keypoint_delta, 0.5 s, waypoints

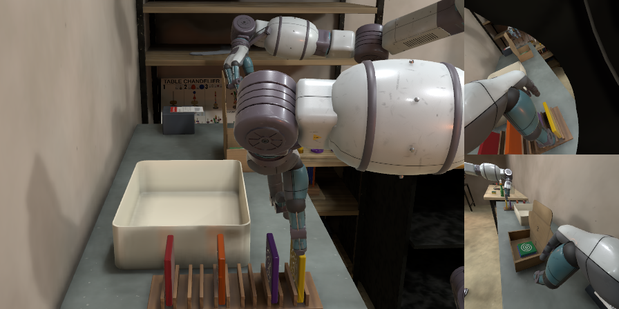R 48 343 1666, 29 90 -32, -60 -9 -79, 17, tips 21 32 153, 23 84 155, 8 54 93. L 101 374 763, 18 98 0, 4 -1 -100, 68, tips 22 2 153, 21 -118 155, 9 -54 93. Base. Camera 504, 0 32 95, 100 -1 0

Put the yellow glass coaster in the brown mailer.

R500500500500501500500501500t500500500i500499500m500500500 L507541500498500515500500487t500494500i500510500m500500500 B500500500
